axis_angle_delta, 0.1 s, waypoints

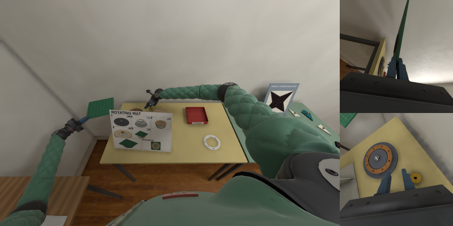R 910 6 70, 23 60 -77, 85 -51 -13, 30. L 881 490 86, 65 -76 0, 0 0 100, 5. Base. Head -14 48. Camera 144 -16 814, 64 -17 -75, -25 -97 0

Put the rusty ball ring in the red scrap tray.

right position: 2.2 7.3 -0.1; rotation: 0.95 0.22 -0.21 1.9
left position: 0.0 0.0 0.1; rotation: -0.31 -0.52 -0.80 0.7; gripper: 0.0
base: 0.0 0.0 0.1
head: 0.6 -0.2
